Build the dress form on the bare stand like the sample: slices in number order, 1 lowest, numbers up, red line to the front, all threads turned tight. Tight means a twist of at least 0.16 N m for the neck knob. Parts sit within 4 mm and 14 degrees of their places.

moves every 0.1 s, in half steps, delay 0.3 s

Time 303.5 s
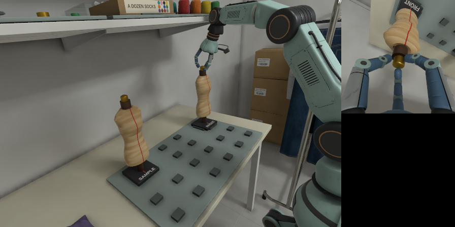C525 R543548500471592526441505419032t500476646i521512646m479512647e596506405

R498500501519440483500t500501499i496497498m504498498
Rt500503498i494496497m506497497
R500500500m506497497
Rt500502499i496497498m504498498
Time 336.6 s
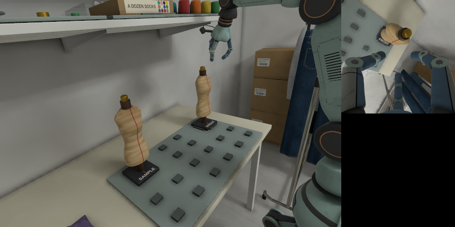C525 R557533482484591539564479574060t500462646i533519646m467520647e605494383

hold
hold
hold
hold
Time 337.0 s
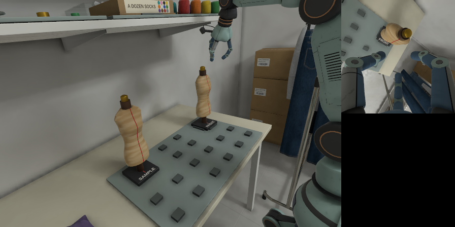C525 R557533482484591539564479574060t500462646i533519646m467520647e605494383

done
